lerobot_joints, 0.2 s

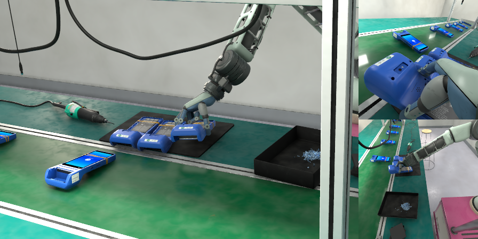R joints -40 38 38 96 -90 28 129, 576 655 813, -17 49 -86, 94 35 2, 74, tips 12 -1 106, 19 86 105, 5 84 106, -8 36 47, -18 35 43. Camera -223 2007 1496, 49 -78 -38, -86 -50 -8
{"j1.pos": -40.3, "j2.pos": 38.1, "j3.pos": 38.4, "j4.pos": 95.7, "j5.pos": -90.4, "j6.pos": 27.9, "j7.pos": 128.5, "grip.pos": 91, "thumb_x.pos": 11.9, "thumb_y.pos": -1.5, "thumb_z.pos": 105.5, "index_x.pos": 19.4, "index_y.pos": 85.8, "index_z.pos": 105.4, "middle_x.pos": 5.4, "middle_y.pos": 83.7, "middle_z.pos": 105.8, "ring_x.pos": -8.4, "ring_y.pos": 35.9, "ring_z.pos": 47.2, "little_x.pos": -18.2, "little_y.pos": 34.8, "little_z.pos": 43.0}

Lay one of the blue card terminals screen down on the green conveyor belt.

{"j1.pos": -45.1, "j2.pos": 41.2, "j3.pos": 39.0, "j4.pos": 89.1, "j5.pos": -87.0, "j6.pos": 34.1, "j7.pos": 126.3, "grip.pos": 73, "thumb_x.pos": 15.4, "thumb_y.pos": 34.7, "thumb_z.pos": 104.5, "index_x.pos": 17.7, "index_y.pos": 59.8, "index_z.pos": 108.3, "middle_x.pos": 5.2, "middle_y.pos": 65.6, "middle_z.pos": 104.5, "ring_x.pos": -8.9, "ring_y.pos": 35.5, "ring_z.pos": 46.7, "little_x.pos": -17.8, "little_y.pos": 34.8, "little_z.pos": 43.0}
